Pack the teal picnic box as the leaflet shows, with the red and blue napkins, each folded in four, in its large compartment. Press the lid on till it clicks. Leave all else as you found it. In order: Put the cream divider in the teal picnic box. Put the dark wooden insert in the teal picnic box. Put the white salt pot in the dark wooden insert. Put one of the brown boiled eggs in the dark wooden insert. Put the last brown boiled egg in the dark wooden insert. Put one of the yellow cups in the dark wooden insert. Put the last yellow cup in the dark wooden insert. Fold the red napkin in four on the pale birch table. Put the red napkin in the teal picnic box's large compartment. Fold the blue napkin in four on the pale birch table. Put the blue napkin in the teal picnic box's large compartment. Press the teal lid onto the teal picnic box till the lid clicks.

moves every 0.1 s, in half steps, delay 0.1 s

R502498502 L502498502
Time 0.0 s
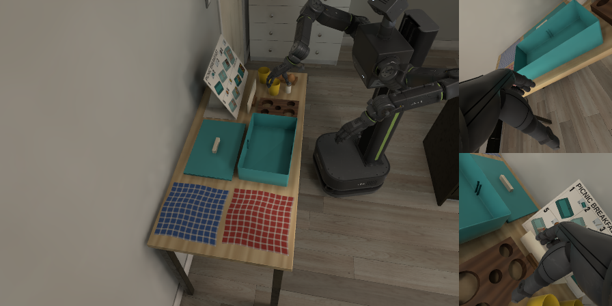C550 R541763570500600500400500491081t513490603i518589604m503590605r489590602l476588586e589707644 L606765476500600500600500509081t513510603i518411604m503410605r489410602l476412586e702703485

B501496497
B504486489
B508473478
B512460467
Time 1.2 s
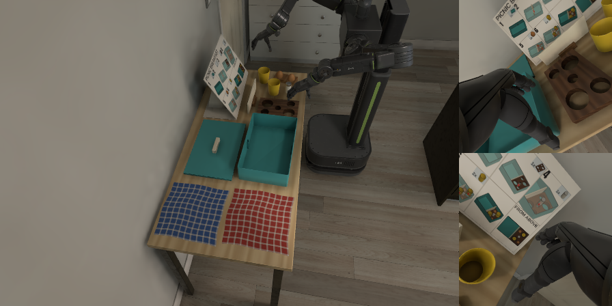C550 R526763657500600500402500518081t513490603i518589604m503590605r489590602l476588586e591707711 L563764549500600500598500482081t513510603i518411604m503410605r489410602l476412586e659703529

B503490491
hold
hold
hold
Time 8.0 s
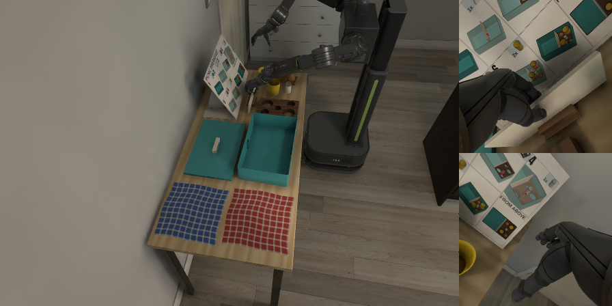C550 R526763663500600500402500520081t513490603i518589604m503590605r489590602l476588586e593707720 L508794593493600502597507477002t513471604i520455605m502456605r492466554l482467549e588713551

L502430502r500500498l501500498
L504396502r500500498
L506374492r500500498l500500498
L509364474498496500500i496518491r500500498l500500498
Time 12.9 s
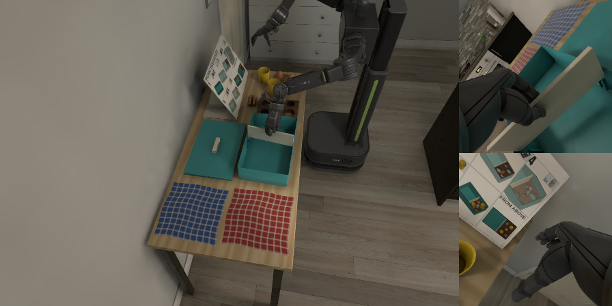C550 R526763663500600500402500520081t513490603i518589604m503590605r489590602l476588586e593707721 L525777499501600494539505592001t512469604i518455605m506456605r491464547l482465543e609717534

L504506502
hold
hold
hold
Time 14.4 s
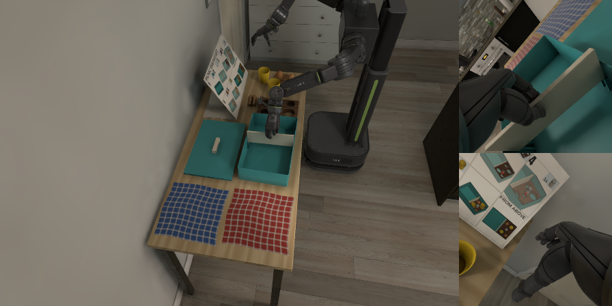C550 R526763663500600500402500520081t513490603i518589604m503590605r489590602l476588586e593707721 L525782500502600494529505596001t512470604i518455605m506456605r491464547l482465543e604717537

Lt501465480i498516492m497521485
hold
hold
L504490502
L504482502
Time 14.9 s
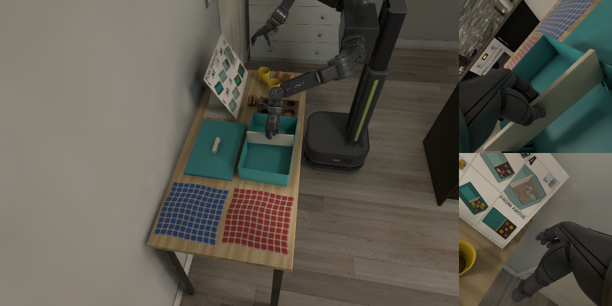C550 R526763663500600500402500520081t513490603i518589604m503590605r489590602l476588586e593707721 L525783500502600494529505596001t512470604i518455605m506456605r491464547l482465543e604717537

L504474502
L504470502
hold
hold
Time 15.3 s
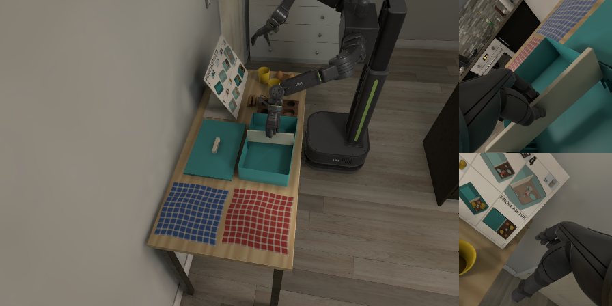C550 R526763663500600500402500520081t513490603i518589604m503590605r489590602l476588586e593707721 L525779500502600494529505596001t512470604i518455605m505456605r491464547l482465543e604717537

Lm497522484
hold
hold
L502504498502504502500
L502512496504506504500
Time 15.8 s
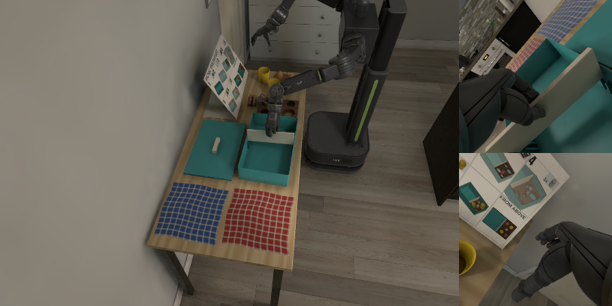C550 R526763663500600500402500520081t513490603i518589604m503590605r489590602l476588586e593707721 L525779500502600494529505596001t512470604i518455605m505456605r491464547l482465543e605716537

L502520496504506502500
L504520498502504502500
L504514500
hold
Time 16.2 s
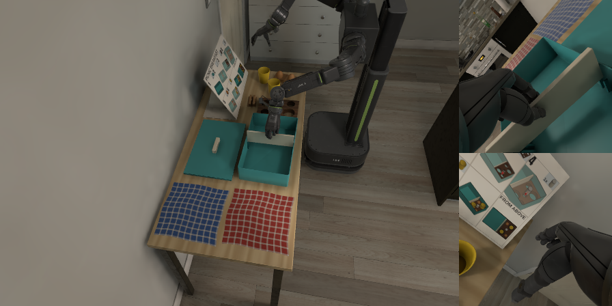C550 R526763663500600500402500520081t513490603i518589604m503590605r489590602l476588586e593707721 L525782499501600496531503595001t512470604i518455605m505456605r491464547l482465543e605718536

hold
hold
hold
L504512502
L504528502
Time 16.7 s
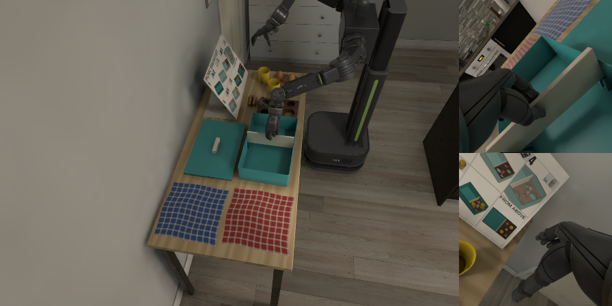C550 R526763663500600500402500520081t513490603i518589604m503590605r489590602l476588586e593707721 L525783499501600496532503595001t512470604i518455605m505456605r491464547l482465543e605719535

L504544502m498522483
L504552502
L504548502
L502540502
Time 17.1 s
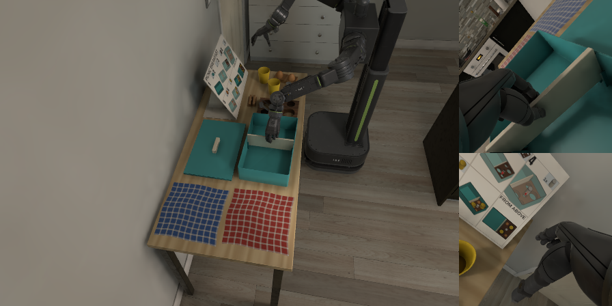C550 R526763663500600500402500520081t513490603i518589604m503590605r489590602l476588586e593707721 L525789499501600496532503595001t512470604i518455605m505456605r491464547l482465543e604721536

L502524502
hold
hold
L504500502
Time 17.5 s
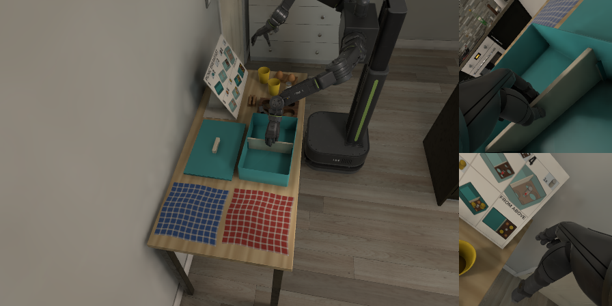C550 R526763663500600500402500520081t513490603i518589604m503590605r489590602l476588586e593707721 L525794499501600496532503595001t512470604i518455605m505456605r491464547l482465543e602722536

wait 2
Lt499481493i500508497m499512493
L504498502t500501500i500501500m500501500
L504496502i500499500m500499500
Lt500501500i499498500m499498500
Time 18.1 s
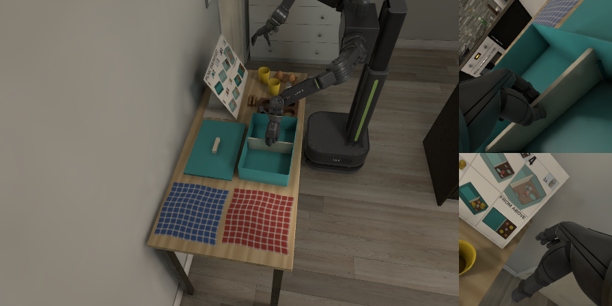C550 R526763663500600500402500520081t513490603i518589604m503590605r489590602l476588586e593707720 L525794499501600496532503595004t512472605i518454605m506455605r491464547l482465543e602722536

Lt499501499i499498499m499498499
Lt500502500i499497500m500498500
Lt500507499i500491500m499490500r500500502l500500502
Lt500508500i502490500m500488500r500501503l500501502
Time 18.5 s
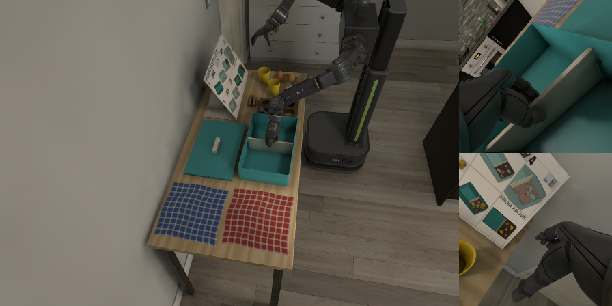C550 R526763663500600500402500520081t513490603i518589604m503590605r489590602l476588586e593707721 L525794499501600496532503595009t512474604i517451605m505452605r491464547l482465543e602722536

L502496502t500506500i502492500m500491500r500502506l501502505
Lt500502500l500501503
L502484502r500500503
L504462502i501500500r500500502l500500501
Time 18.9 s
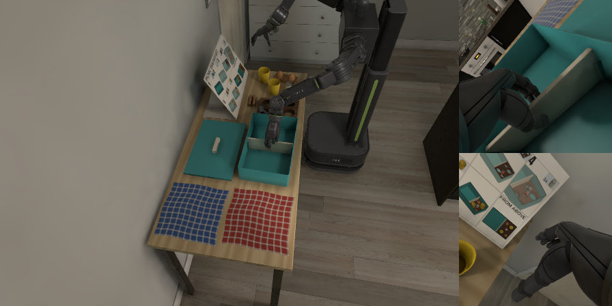C550 R526763663500600500402500520081t513490603i518589604m503590605r489590602l476588586e593707721 L525794499501600496532503595026t512480604i519442605m505442605r491466553l482467547e602722536

L506432508500504500500t501505500i501495500m500494500r500500502e518476497
L509406518500512500500t500511500i501489500m500489500l501500501e532468493
L511408534500524500500t500515500i500484500m500484500l501500501e546470486
L516434549500534500500t500517500i500483500m500483500r500500501l500500501e553484480
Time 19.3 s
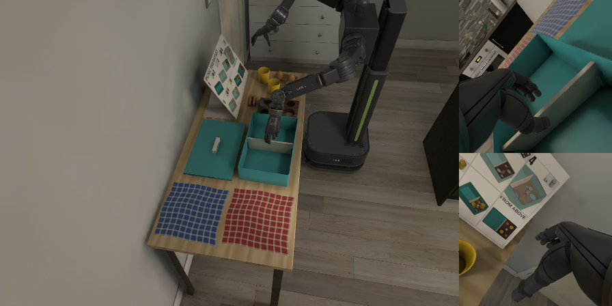C550 R526763663500600500402500520081t513490603i518589604m503590605r489590602l476588586e593707721 L525784501500600496535503594040t512487604i520434605m505434605r492466555l482467548e605719535

L520466561500542500500t500518500i500483500m500483500l500500502e555494478
L523488569502548500500t500516499i500488500m500485500e553498480
L523496573502550500500
L523498573502552498500i500496499
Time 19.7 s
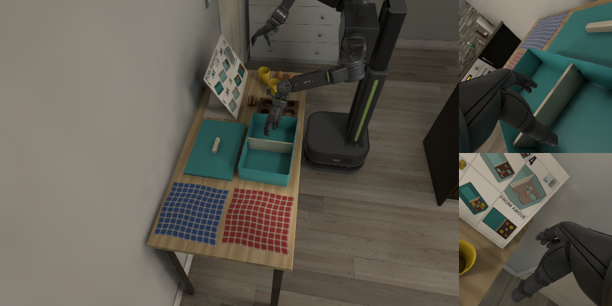C550 R526763663500600500402500520081t513490603i518589604m503590605r489590602l476588586e593707721 L528778510499600496556504583081t512508604i520414605m505413605r492466556l482467550e615717532

L523498573502550498500
L523498573502550498500
L523498573502550500500
L523498571502550500500
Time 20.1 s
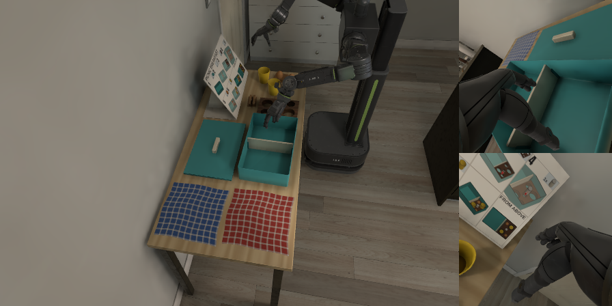C550 R526763663500600500402500520081t513490603i518589604m503590605r489590602l476588586e593707721 L531778522499600497576503564081t512510603i520411604m505411605r492466556l482467550e622714531

L523500571502550500500
L521500571502550498500
L521500571502552498500
L521498571502552498500
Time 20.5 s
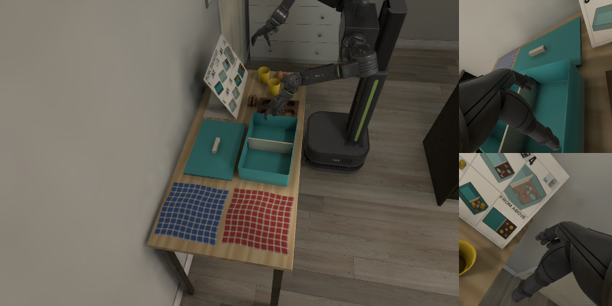C550 R526763663500600500402500520081t513490603i518589604m503590605r489590602l476588586e593707720 L534778533499600497591502541081t512510603i520411604m505411605r492466556l482467550e626711531

L521498571502550500500
L521498573502550500500
L521498573502550498500
L521498571502550498500
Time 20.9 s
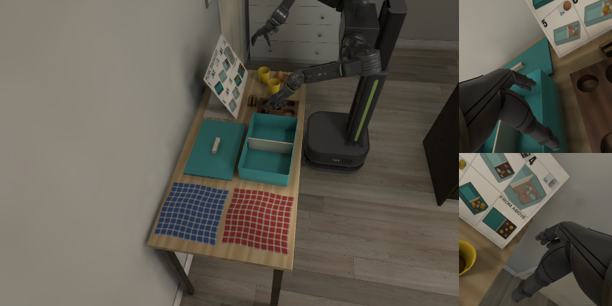C550 R526763663500600500402500520081t513490603i518589604m503590605r489590602l476588586e593707720 L536778544499600498599502514081t512510603i520411604m505411605r492466556l482467550e629710531

L521498571502550498500
L521498571502550500500
L521498571502550500500
L521500573502552498500
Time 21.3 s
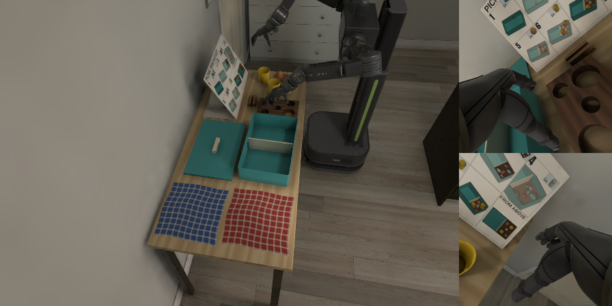C550 R526763663500600500402500520081t513490603i518589604m503590605r489590602l476588586e593707720 L539778555499600499599501486081t512510603i520411604m505411605r492466556l482467550e631711530

L521504571502550498500
L519516567502548498500
L516528553502538500500
L511542534500524500500
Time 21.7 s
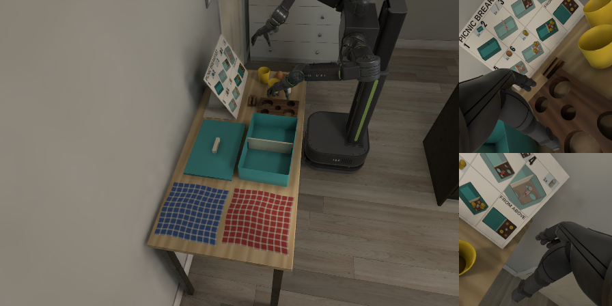C550 R526763663500600500402500520081t513490603i518589604m503590605r489590602l476588586e593707720 L542779566500600500592500460081t512510603i520411604m505411605r492466556l482467550e630715529

L507540518
L504528508
hold
hold
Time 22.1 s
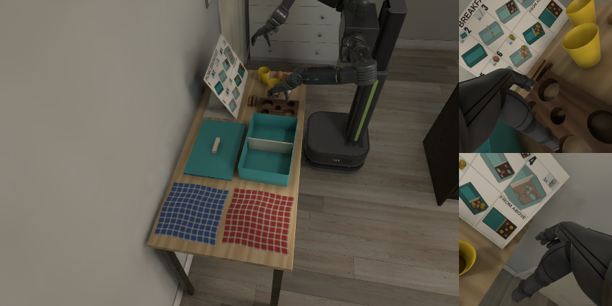C550 R526763663500600500402500520081t513490603i518589604m503590605r489590602l476588586e593707720 L543785569500600500588500453081t512510603i520411604m505411605r492466556l482467550e628719528

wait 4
L500498502
hold
hold
hold
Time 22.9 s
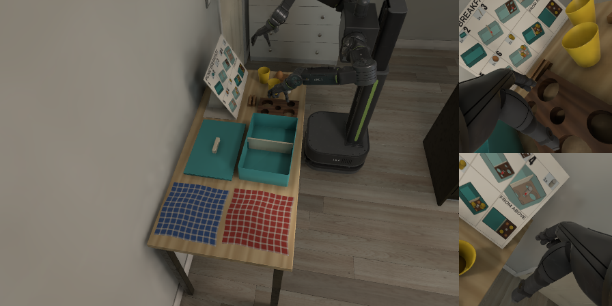C550 R526763663500600500402500520081t513490603i518589604m503590605r489590602l476588586e593707720 L543786569500600500588500453081t512510603i520411604m505411605r492466556l482467550e627720528

hold
L502514500
L502534500
L502558500
L504572502
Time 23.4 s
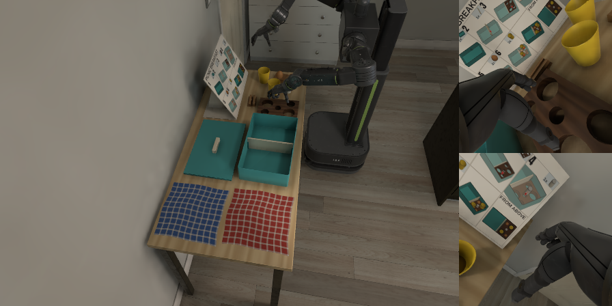C550 R526763663500600500402500520081t513490603i518589604m503590605r489590602l476588586e593707720 L543788569500600500588500453081t512510603i520411604m505411605r492466556l482467550e627720528

L504574502
L504570502t500498501i500503501m500503500
L502558502t500496501i500505501m500505500
L504546502t500496501m500505500
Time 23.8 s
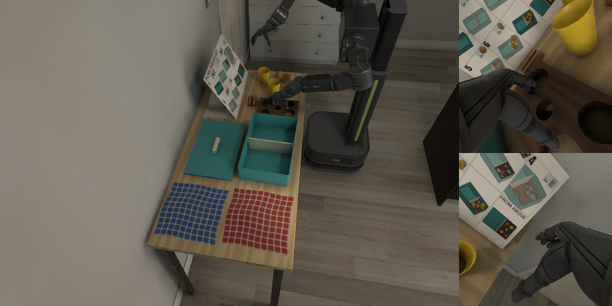C550 R526763663500600500402500520081t513490603i518589604m503590605r489590602l476588586e593707720 L543799569500600500588500453081t512510603i520411604m505411605r492466556l482467550e624725527

L504530502t500495501i500505500m500505500
Li500505500m500505500
Li500505500m500505500
Li500505500m500505500
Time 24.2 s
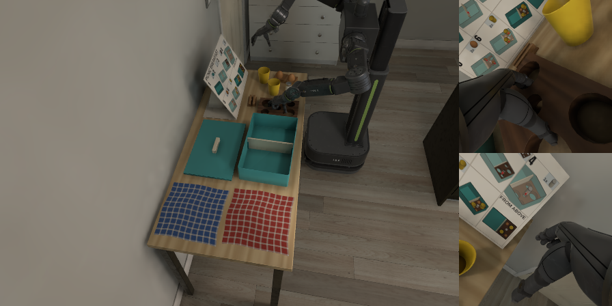C550 R526763663500600500402500520081t513490603i518589604m503590605r489590602l476588586e593707720 L543806569500600500588500453074t512505604i520419605m505418605r492466556l482467550e622729527

Li500499500m500505500
Lt500498499i500499500m500505500
Lt500498499m500505500
Lt500497500m500501500
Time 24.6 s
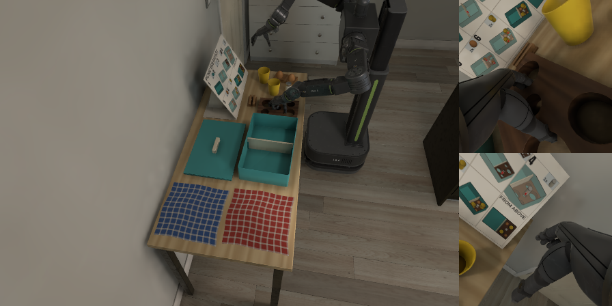C550 R526763663500600500402500520081t513490603i518589604m503590605r489590602l476588586e593707720 L543806569500600500588500453068t512503605i520419605m505424605r492466556l482467550e622729527

Lt500495500
Lt500495500
Lt500496500
Lt500496500
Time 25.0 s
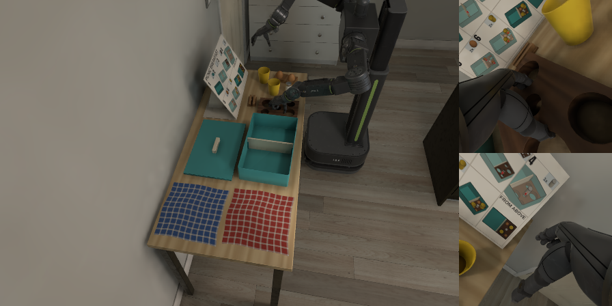C550 R526763663500600500402500520081t513490603i518589604m503590605r489590602l476588586e593707720 L543806569500600500588500453062t512497605i520419605m505424605r492466556l482467550e622729527

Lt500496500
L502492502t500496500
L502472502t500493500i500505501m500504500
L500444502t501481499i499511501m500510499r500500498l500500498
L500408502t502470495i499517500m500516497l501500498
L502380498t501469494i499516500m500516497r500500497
